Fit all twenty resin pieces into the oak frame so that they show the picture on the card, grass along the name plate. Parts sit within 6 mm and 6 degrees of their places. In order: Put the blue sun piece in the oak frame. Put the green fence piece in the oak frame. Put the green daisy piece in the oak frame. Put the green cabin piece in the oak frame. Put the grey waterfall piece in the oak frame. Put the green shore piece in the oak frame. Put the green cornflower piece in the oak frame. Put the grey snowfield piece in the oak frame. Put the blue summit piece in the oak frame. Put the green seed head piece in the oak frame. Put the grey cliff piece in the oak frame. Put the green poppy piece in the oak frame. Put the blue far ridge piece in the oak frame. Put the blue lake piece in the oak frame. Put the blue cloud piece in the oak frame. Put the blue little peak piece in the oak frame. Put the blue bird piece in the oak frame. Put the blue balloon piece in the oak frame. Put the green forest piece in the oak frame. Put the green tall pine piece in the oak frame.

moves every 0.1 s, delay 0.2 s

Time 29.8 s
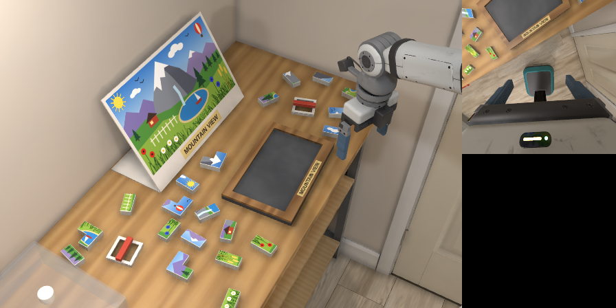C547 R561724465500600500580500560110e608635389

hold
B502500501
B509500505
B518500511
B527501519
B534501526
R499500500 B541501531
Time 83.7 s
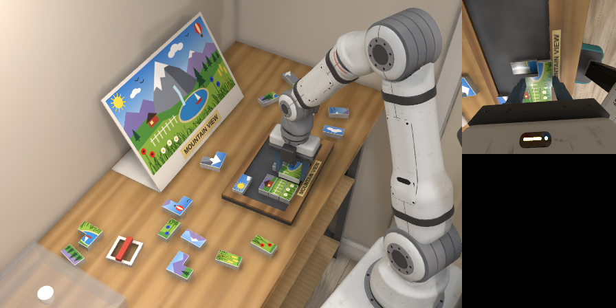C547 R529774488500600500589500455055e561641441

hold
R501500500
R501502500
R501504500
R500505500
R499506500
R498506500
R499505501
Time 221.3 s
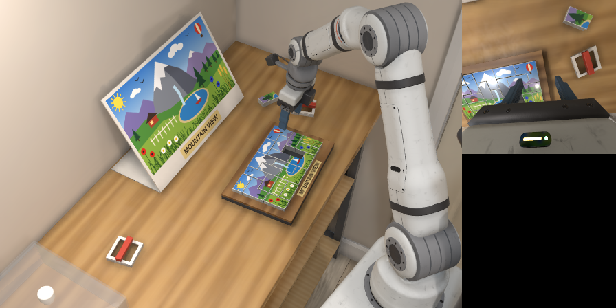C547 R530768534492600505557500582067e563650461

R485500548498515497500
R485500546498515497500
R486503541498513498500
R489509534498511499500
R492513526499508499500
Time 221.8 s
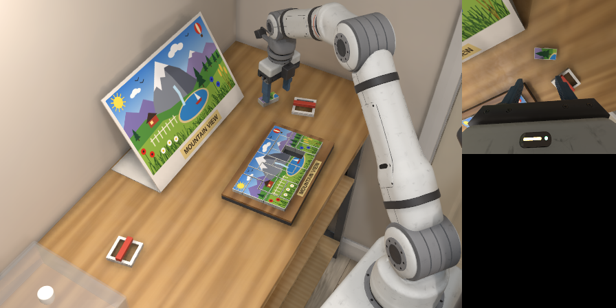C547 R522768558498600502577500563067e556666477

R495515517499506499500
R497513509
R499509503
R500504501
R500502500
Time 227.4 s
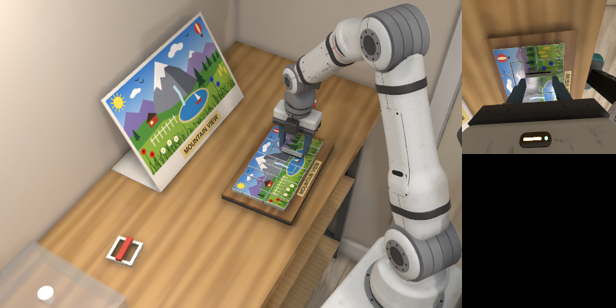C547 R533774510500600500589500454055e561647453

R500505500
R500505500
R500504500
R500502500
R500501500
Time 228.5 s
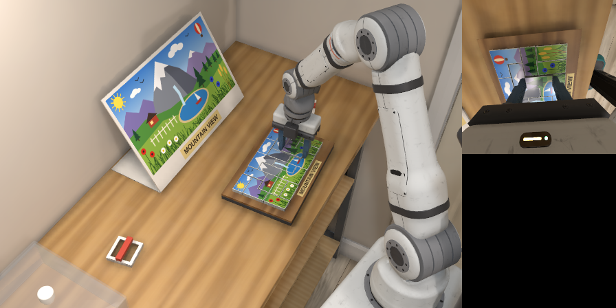C547 R532777510500600500589500454063e560648455

R500499500
R500496500
R500490500
R500481500
R500473500
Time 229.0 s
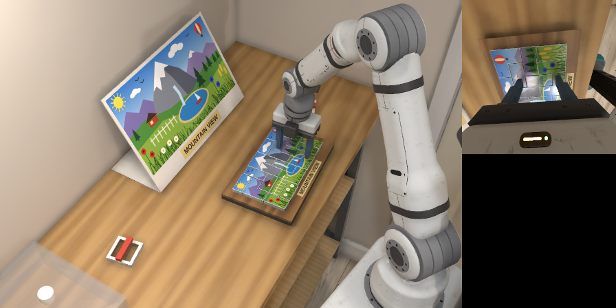C547 R532775510500600500589500454067e560647454

R500467499
R500463499
R500462500
R500463500
R501469500
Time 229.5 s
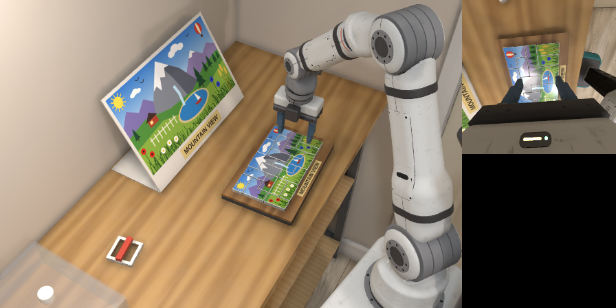C547 R532760510500600500589500454067e564643447

R500475500
R500486500
hold
hold
hold
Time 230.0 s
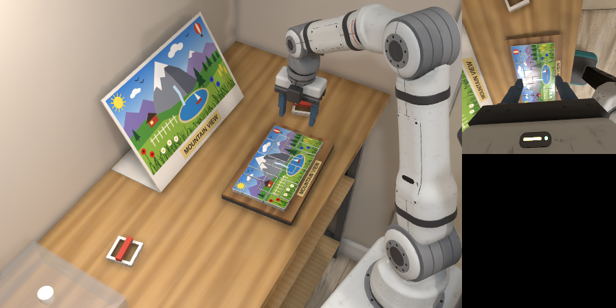C547 R532748510500600500589500454067e568639439

hold
hold
hold
hold
hold
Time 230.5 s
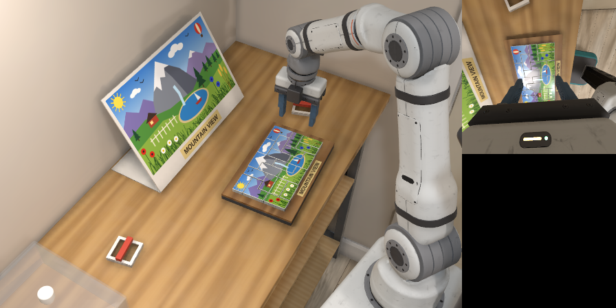C547 R532748510501600500589500454067e568639439

hold
hold
hold
hold
hold
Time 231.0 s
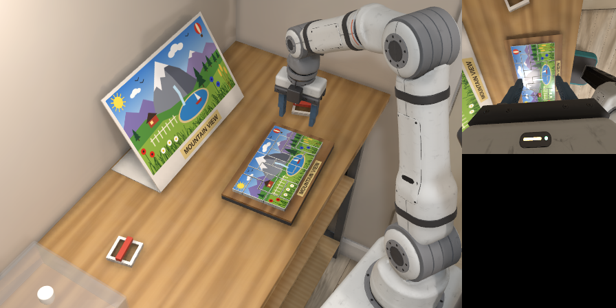C547 R532748510501600500589500454067e568639439

done
